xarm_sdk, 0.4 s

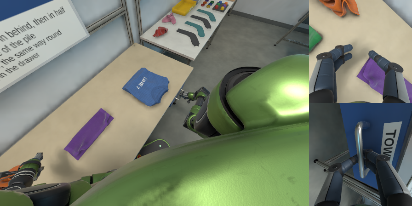R 462 -502 694, 73 46 -50, 42 27 86, 0, tips 0 -3 142, 12 0 145, -12 0 144. L 314 539 952, 34 46 -82, 89 -43 12, 38, tips 0 28 145, 12 -27 146, -12 -27 146. Base. Head -26 63. Camera 91 -29 1580, 41 -20 -89, -43 -90 0
right.set_servo_cartesian([462.3, -501.6, 693.9, 120.1, -0.1, 122.4])
right.set_gripper_position(0)
right.move_thumb(0.0, -3.5, 142.3)
right.move_index(11.5, 0.3, 144.7)
right.move_middle(-11.5, 0.2, 144.4)
left.set_servo_cartesian([314.0, 539.2, 952.4, 171.4, -33.9, 69.1])
left.set_gripper_position(258)
left.move_thumb(0.0, 28.3, 145.4)
left.move_index(11.5, -27.0, 146.3)
left.move_middle(-11.5, -27.3, 146.2)
base.move(0.0, 0.0, 0.0)
head.move(-25.7, 62.9)

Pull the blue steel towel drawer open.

right.set_servo_cartesian([442.8, -514.8, 697.0, 120.2, 0.1, 122.4])
right.move_thumb(0.0, 22.3, 125.5)
right.move_index(11.5, -21.4, 131.1)
right.move_middle(-11.5, -20.7, 131.2)
left.set_servo_cartesian([313.7, 539.6, 952.1, 171.4, -33.9, 69.1])
left.move_thumb(0.0, 28.4, 145.4)
left.move_index(11.5, -26.9, 146.3)
left.move_middle(-11.5, -26.9, 146.1)
base.move(-0.3, 0.0, 0.0)
